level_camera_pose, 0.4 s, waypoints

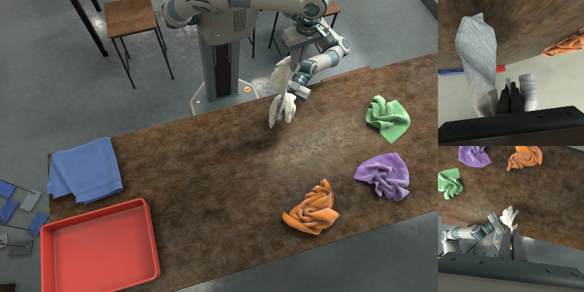R 230 786 641, 0 100 0, -93 0 -37, 5. L 213 1068 601, -52 21 -83, 84 0 -54, 3. Base. Camera 1238, -4 91 40, 100 4 0
R557696410500600500407500463005 L553767400448521417584500446003 B500500500

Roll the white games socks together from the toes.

R557695410500600500400500496004 L553767400448521417584500446000
